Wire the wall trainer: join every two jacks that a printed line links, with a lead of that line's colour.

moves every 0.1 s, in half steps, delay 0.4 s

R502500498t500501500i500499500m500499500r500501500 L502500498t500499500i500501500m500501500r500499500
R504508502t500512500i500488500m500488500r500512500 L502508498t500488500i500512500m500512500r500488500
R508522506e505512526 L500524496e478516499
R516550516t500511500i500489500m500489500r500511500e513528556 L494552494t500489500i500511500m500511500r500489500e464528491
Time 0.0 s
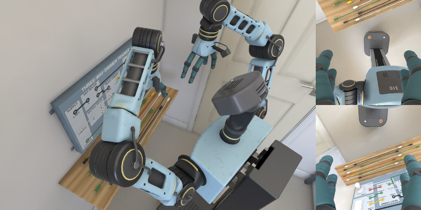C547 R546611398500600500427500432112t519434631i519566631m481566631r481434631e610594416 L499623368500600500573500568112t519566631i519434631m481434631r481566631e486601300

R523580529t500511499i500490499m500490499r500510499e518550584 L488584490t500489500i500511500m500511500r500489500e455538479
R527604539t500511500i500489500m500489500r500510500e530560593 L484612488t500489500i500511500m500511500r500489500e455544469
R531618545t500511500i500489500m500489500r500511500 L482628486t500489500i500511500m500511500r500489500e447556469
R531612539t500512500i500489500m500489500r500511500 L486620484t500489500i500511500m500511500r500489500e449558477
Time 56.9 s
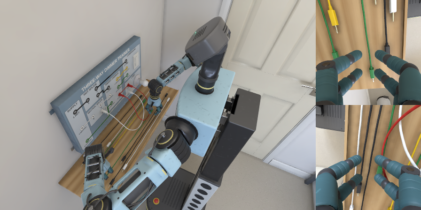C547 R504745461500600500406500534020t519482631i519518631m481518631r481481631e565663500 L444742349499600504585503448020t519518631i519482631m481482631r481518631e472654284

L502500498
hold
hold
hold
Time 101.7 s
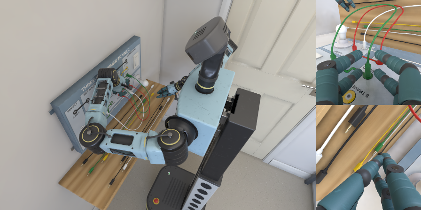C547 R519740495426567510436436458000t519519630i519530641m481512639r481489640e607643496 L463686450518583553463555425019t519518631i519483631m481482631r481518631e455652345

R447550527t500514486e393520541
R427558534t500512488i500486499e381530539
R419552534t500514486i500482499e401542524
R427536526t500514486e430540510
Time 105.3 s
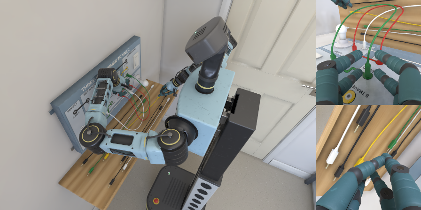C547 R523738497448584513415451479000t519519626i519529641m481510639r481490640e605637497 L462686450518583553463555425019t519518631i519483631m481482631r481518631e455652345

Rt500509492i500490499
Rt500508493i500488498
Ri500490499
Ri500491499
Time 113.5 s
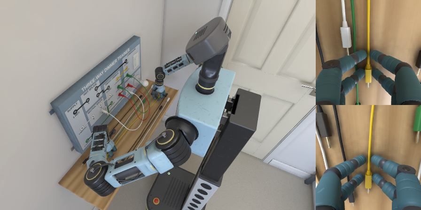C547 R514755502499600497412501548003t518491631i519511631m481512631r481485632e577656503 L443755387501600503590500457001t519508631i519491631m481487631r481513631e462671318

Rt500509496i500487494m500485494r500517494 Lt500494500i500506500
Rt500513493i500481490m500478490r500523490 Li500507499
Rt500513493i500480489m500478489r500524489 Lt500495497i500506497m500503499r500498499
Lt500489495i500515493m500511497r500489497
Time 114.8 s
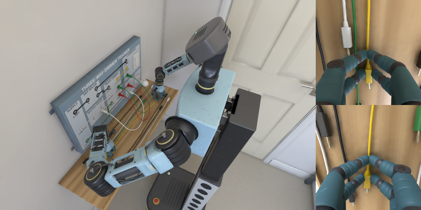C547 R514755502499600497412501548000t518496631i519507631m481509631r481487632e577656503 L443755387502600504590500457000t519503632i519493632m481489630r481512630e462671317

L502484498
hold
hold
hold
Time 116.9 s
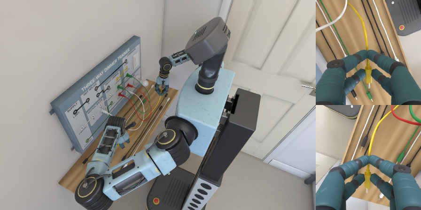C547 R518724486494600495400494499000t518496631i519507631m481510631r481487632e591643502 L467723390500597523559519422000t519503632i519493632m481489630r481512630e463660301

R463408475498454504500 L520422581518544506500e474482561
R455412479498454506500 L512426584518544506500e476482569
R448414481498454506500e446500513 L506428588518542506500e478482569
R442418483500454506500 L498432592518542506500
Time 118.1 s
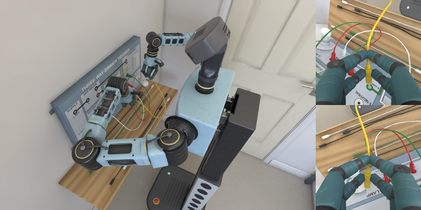C547 R496682476492599487432485428000t518496631i519507631m481510631r481487632e575640505 L474687431516588546490547413000t519503632i519493632m481489630r481512630e453652330

R464482487500482504500 L489478540510518504500
R482490492500490502500 L493488520
hold
hold
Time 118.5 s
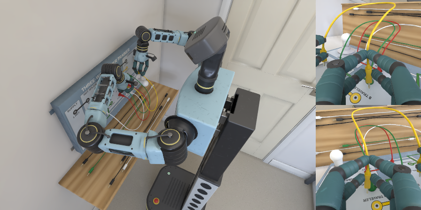C547 R483674473493599484453483413000t518496631i519507631m481510631r481487632e557640504 L470678449524584549468555423000t519503632i519493632m481489630r481512630e455649347

hold
hold
hold
hold
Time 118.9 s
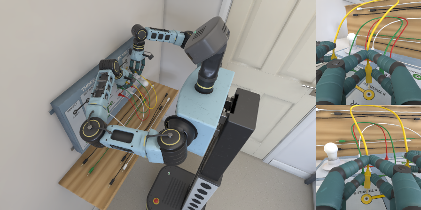C547 R480673472493598484457482411000t518496631i519507631m481510631r481487632e555640503 L469677451525583550464556425000t519503632i519493632m481489630r481512630e456649349

L502498494
hold
hold
L500500496
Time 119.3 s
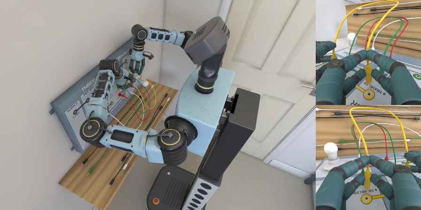C547 R480673472493598484457482411000t518496631i519507631m481510631r481487632e555640503 L469677451525583550464556425000t519503632i519493632m481489630r481512630e456649349

hold
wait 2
R496494504500496500500 L492494496502506502500
R492490510500492500500 L486492496502510504500
R488492512 L482492500502510504500
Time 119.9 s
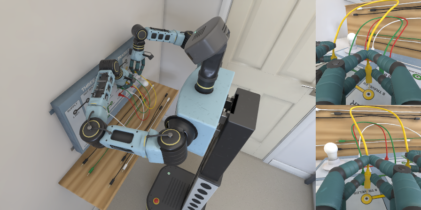C547 R480673472493598484457482411000t518496631i519507631m481510631r481487632e555640503 L469677451525583550464556425000t519503632i519493632m481489630r481512630e455649349

R488496508e488490498 L484496502
R490500504e486494496 L488500504
R492502502e492498498 L492502504
R494502500502500504500e494502498 L496500502502498504500
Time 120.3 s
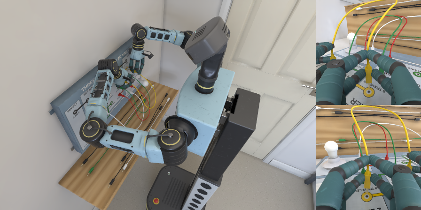C547 R479673473493598484460482410000t518496631i519507631m481510631r481487632e554640503 L468676451526583550461556427000t519503632i519493632m481489630r481512630e455649349

R494500500504502508500e500502500 L496500500504494508500
R496498500506502512500 L496498500506492510500
R496498498508502512500 L496496498506492510500
R498498498506502510500 L496496498504494508500
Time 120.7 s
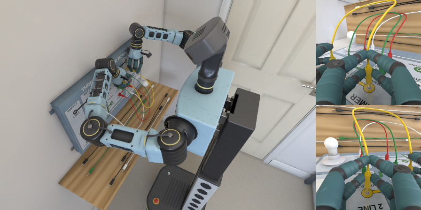C547 R477673475493598484460482410000t518496631i519507631m481510631r481487632e553639503 L465676452526583550459556428000t519503632i519493632m481489630r481512630e456648350

Rr500523489
hold
hold
hold
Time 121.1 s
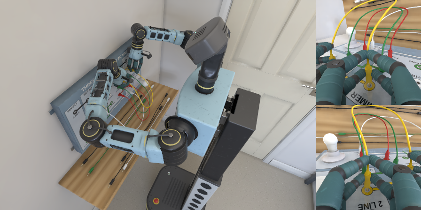C547 R477673475487598487461483410000t518496631i519507631m481509631r481487632e554639503 L465676452520583552459556428000t519503632i519493632m481489630r481512630e455648349

R498498498
hold
hold
hold
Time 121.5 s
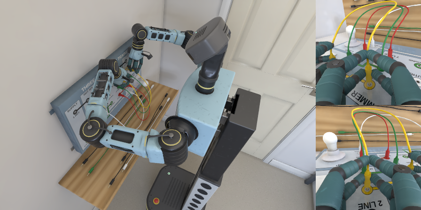C547 R476673475486598487460483410000t518496631i519507631m481510631r481487632e555639503 L465676452518583553459555427000t519503632i519493632m481489630r481512630e455648349

hold
hold
hold
hold
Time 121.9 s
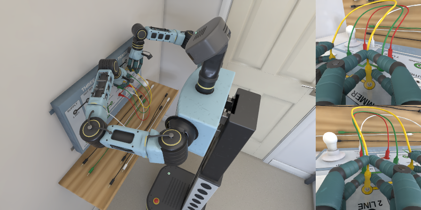C547 R476673475486598487460483410000t518496631i519507631m481509631r481487632e555639503 L465676452518583553459555427000t519503632i519493632m481489630r481512630e455648349

hold
R492500502 L492500500
R486500504t500519489i500472481m500469481r500533481 L486500504t499478487i500533478m500528484r500472484
R482500506t500525482i500463470m500460470r500542470 L482500506t499472480i500541466m500537473r500463474
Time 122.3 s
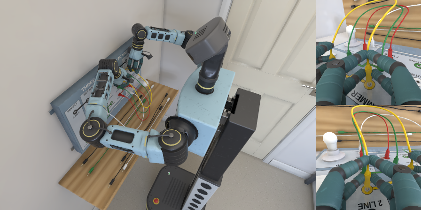C547 R476673475486598487460483410000t518496631i519507631m481509631r481487632e554639503 L465676452518583553459555427000t519503632i519493632m481489630r481512630e455648349

R482500508t500526482i500462470m500460469r500542469 L478500507t499471479i500542465m500537472r500463473
R482500506i500463470 L480500507m500537472
R484498506 L478498507r500463473
R482500506 L474500509
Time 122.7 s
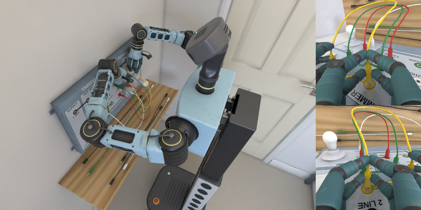C547 R475673476486598487460483410000t518497630i519506631m481509631r481488632e553639503 L463676453518583553459555427000t519503631i519493632m481490630r481511630e455648349

R480502507 L468502511
R480502507 L470502511
R478502509
R474502511 L482502508e498490496
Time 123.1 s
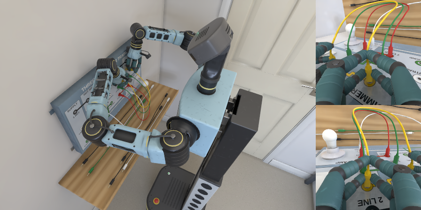C547 R474673476486598488460483410000t518497630i519506631m481509631r481488632e552639503 L463676454519583553459555427000t519502631i519493632m481490630r481511630e456648351

R470502513 L484502506e498492496
hold
L484502506
R486504504 L490502502
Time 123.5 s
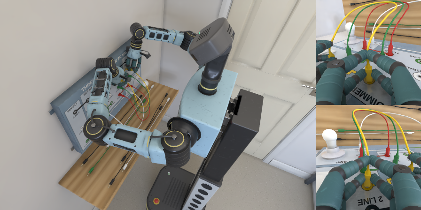C547 R474672476486598487460483410000t519497630i519506631m481509631r481488632e551639502 L462676454518583553459555427000t519502631i519493632m481490630r481512630e456648352

R500502498 L496502500
R506502494 L500502496
R510502492 L506502494
R510500492
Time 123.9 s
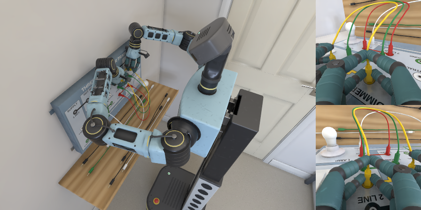C547 R473673477486598487460483410000t519497630i519506631m481509631r481488632e550639502 L462676454518583553459555427000t519502631i519493632m481490630r481512630e456647351

hold
hold
hold
hold
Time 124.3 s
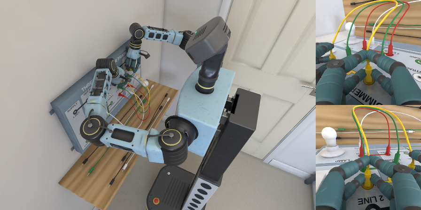C547 R473673477486598488460483410000t518497630i519506631m481509631r481488632e552639503 L462676454518583553459556427000t519502631i519493632m481490630r481511630e455647350

hold
R504498496500500500500
hold
hold
hold
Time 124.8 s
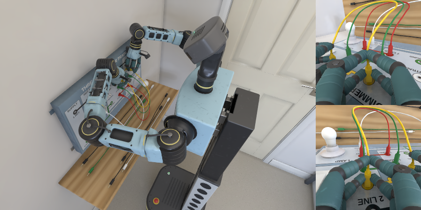C547 R473673477485598488460483410000t518497630i519506631m481509631r481488632e553639503 L462676454518583553459556427000t519502631i519493632m481490630r481511630e455647349

R504498496
hold
hold
hold
R502498496
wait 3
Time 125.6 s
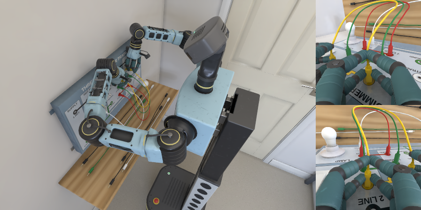C547 R473673477485598488460483410000t518497630i519506631m481509631r481488632e553639503 L462676454518583553459555427000t519502631i519493632m481490630r481511630e455647349

Rt500525483 Lt500472480
Rt500518488i500470479m500468478r500534478 Lt500480486i500533476m500530481r500470481
Rt500501497i500491493m500488493r500514492 Lt500498496i500512492m500511494r500488494
Rt500487501i500509500m500506499r500497499 Lt500513499i500492498m500495500r500504500
Rt500485502i500512501m500509500r500494500 Lt500515500i500488499m500492501r500507501
Rt500487502m500509500r500494500 Lt500513501i500485500m500492501r500507501
Rt500494501r500495500 Lt500506501i500492501
Rt500499500m500502500r500498500 Lm500498500r500502500
hold
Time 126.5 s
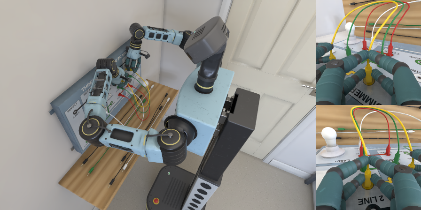C547 R473673477485598488460483410002t518490630i519509630m481512631r481486631e553639503 L462676454518583553459555427001t519509630i519492630m481487630r481514630e455647349

Rm500499500r500501500 Lt500499500i500501500r500499500
L502498496
R506496494
R508494494 L502494494
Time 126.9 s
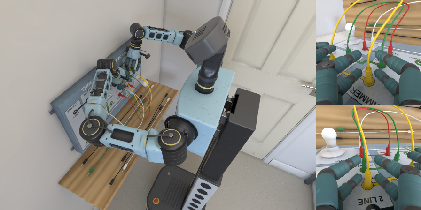C547 R473673477485598488460483410020t518481631i519517631m481519631r481481631e553639503 L462676454518583553459555427021t519519631i519481631m481481631r481519631e455647349

R514478494 L500482484
R518462498 L501468470
R534458505500502504500 L495474450502496502500
R552468515498508508500 L490490434502490504500
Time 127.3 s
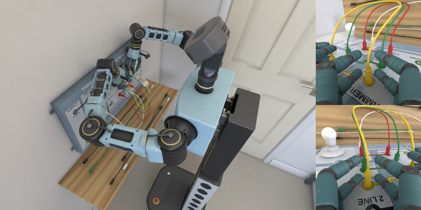C547 R474673477485598488460483410020t518482631i519518631m481518631r481482631e553639503 L462676454518583553459555427020t519518631i519482631m481482631r481518631e455647349

R573492528498514514500 L482514410504484506500
R591516540496518518500 L479532391504480506500
R597546546495520522500 L475548381504478508500
R593570546493520522500 L475558381504478508500
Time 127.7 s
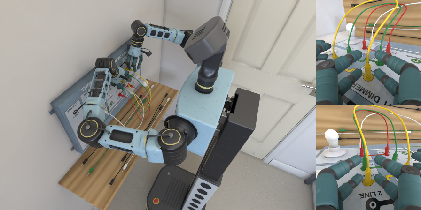C547 R477668477484598488460482410020t518482631i519518631m481518631r481482631e558638504 L462672449517583554460556427020t519518631i519482631m481482631r481518631e454646343

R583592544495520522500 L475566385504478508500e523518375
R573604542495520522500 L475570391504478506500
R565614536495520522500 L475574397504478506500
R559618530495520522500 L474576401504478508500
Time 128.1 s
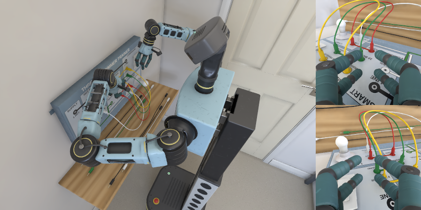C547 R491671484472595488453475415020t518482631i519518631m481518631r481482631e583638505 L458678432507582557466556424020t519518631i519482631m481482631r481518631e454651323

R556624519495520522500 L476582405504478508500
R552626511495522522500e549486471 L480584405504476508500
R550628497495524524500 L482588406504476508500
R548626485495524526500 L484590406504474508500
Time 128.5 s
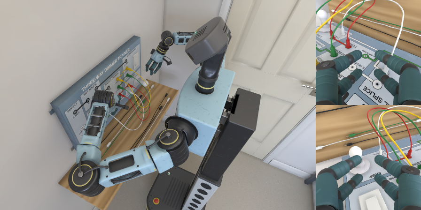C547 R502689491458590489448466422020t518482631i519518631m481518631r481482631e604634498 L453689414496580560474557422020t519518631i519482631m481482631r481518631e460653303

R545614469495524526500 L486590410504474510500
R541602457495522524500 L490584414504474510500
R533584449493518522500 L494574424504478508500
R523562451494514518500 L498560438504482506500
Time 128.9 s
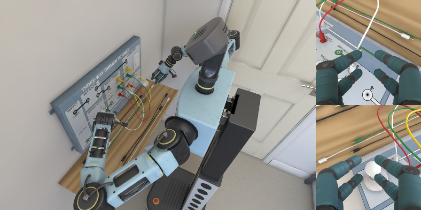C547 R510710493446584492443457430020t518482631i519518631m481518631r481482631e610632494 L449704399484578561482558421020t519518631i519482631m481482631r481518631e469654288

R515546456496512516500 L501548450504484506500
R511538460498512512500e512544488 L503540458502486506500
R513538464498512510500e484520510 L503538460502486506500
R505540462498514512500e439500542 L503546450504482506500
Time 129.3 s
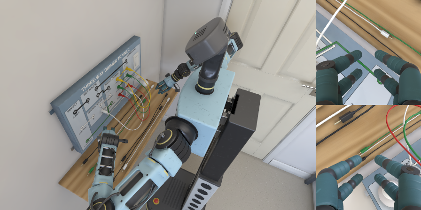C547 R516725488435576498441448438020t518482631i519518631m481518631r481482631e611635493 L447716386472575560489559420020t519518631i519482631m481482631r481518631e475653281

R487542454495520522500e386504567 L506564430504474508500
R459536453493522530500e352522572 L508574418506470510500
R433524464491522534500e353542554 L512570418506470510500
R424516486491518528500e385544531 L510556432506476510500
